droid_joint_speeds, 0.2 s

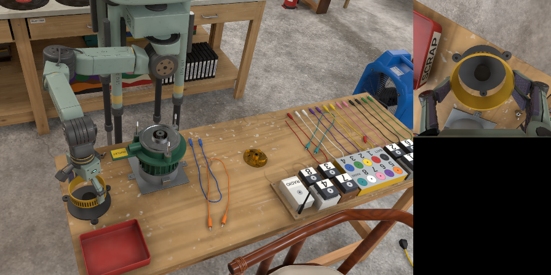R joints 91 98 -86 95 -81 94 68, 614 -359 66, -1 0 -100, -89 -45 0, 106. Torso joints 613. Base. Camera 1357 -430 998, -62 38 -69, 41 90 13

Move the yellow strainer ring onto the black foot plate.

[0.00, -0.15, -0.18, 0.04, -0.17, -0.17, 0.01, 0.13, 0.000, 0.000, 0.000, 0.00]
